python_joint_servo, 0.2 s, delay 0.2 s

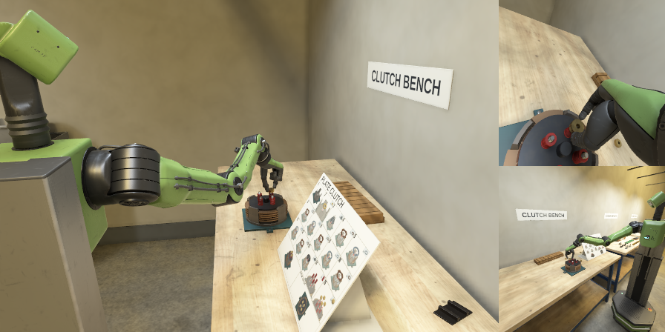R joints 55 30 48 -73 28, 672 -509 125, 1 0 -100, 67 -74 1, 15, tips 15 25 124, 15 66 125, 7 45 63, -10 43 55. Torso joints 730. Base. Camera -617 -366 646, 95 -5 -32, -6 -100 -5
arm.servo_j([0.959, 0.516, 0.846, -1.275, 0.491])
arm.gripper.move(0.015)
arm.move_thumb(0.015, 0.025, 0.124)
arm.move_index(0.015, 0.066, 0.125)
arm.move_middle(0.007, 0.045, 0.063)
arm.move_ring(-0.010, 0.043, 0.055)
torso.move(0.730)
base.move(0.000, 0.000, 0.000)

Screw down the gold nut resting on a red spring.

arm.servo_j([0.975, 0.520, 0.866, -1.309, 0.482])
arm.gripper.move(0.016)
arm.move_thumb(0.015, 0.026, 0.124)
arm.move_index(0.015, 0.068, 0.125)
arm.move_middle(0.007, 0.044, 0.072)
arm.move_ring(-0.010, 0.041, 0.064)
